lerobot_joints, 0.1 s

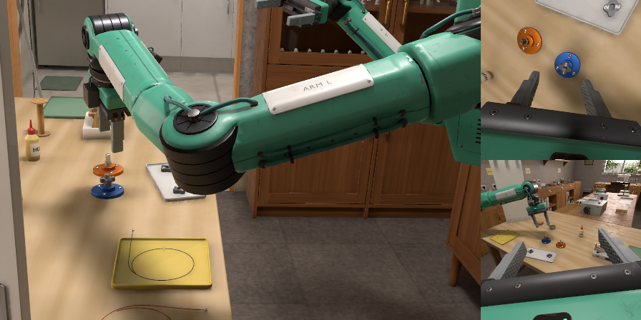R joints 35 36 -8 102 -75 64 -52, 641 -214 1079, 37 93 -7, 92 -36 17, 110. L joints 65 41 -55 81 -108 89 -88, 719 281 884, 18 -20 -96, -84 47 -26, 64. Torso joints 565. Camera -66 1156 1285, 46 -81 -36, -86 -51 5
{"right_j1.pos": 35.4, "right_j2.pos": 35.7, "right_j3.pos": -7.8, "right_j4.pos": 102.3, "right_j5.pos": -75.2, "right_j6.pos": 63.7, "right_j7.pos": -51.8, "right_grip.pos": 100, "left_j1.pos": 65.1, "left_j2.pos": 40.5, "left_j3.pos": -54.7, "left_j4.pos": 81.0, "left_j5.pos": -107.9, "left_j6.pos": 88.9, "left_j7.pos": -87.7, "left_grip.pos": 58, "t1.pos": 564.7}

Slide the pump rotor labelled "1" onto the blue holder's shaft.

{"right_j1.pos": 35.4, "right_j2.pos": 35.7, "right_j3.pos": -7.8, "right_j4.pos": 102.3, "right_j5.pos": -75.2, "right_j6.pos": 63.7, "right_j7.pos": -51.7, "right_grip.pos": 100, "left_j1.pos": 64.2, "left_j2.pos": 43.5, "left_j3.pos": -55.5, "left_j4.pos": 89.4, "left_j5.pos": -114.7, "left_j6.pos": 85.4, "left_j7.pos": -81.5, "left_grip.pos": 58, "t1.pos": 564.6}
